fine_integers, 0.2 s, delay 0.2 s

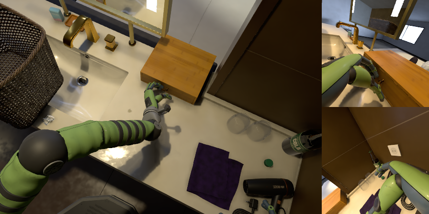R 497 -399 262, 66 52 -53, 61 -79 -2, 118, tips 15 -28 141, 23 110 144, 6 110 144. L 827 -6 47, 72 -26 -65, -41 -91 -9, 45, tips 15 -11 146, 22 -69 143, 6 -72 144. Camera 415 -125 962, 35 11 -93, 43 -90 6
49655,-39899,26167,-23671,-7864,-12962,11810,1507,-2774,14082,2316,11015,14384,617,11042,14375,82737,-638,4680,26896,-6382,12740,4487,1479,-1057,14619,2201,-6904,14251,637,-7185,14404

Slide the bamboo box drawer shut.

49720,-39924,26134,-23675,-7872,-12967,11810,1507,-2773,14083,2316,11015,14384,617,11042,14376,83291,-647,4697,26857,-6411,12755,4724,1487,-1045,14620,2335,-7345,14462,634,-7189,14399
